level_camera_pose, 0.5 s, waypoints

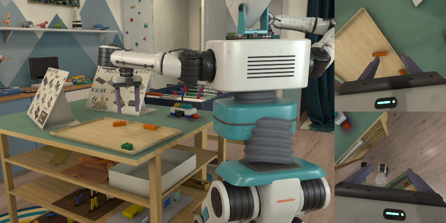R 455 161 1479, 0 100 0, 98 0 19, 128. L -194 316 1482, 1 100 0, 88 -1 47, 80. Base. Camera 394, 0 22 98, 100 2 0
R614540620500600500598500519128 L451579620501600500588499547080 B500500500

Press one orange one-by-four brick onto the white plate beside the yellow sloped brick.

L441585615500600500590500543080
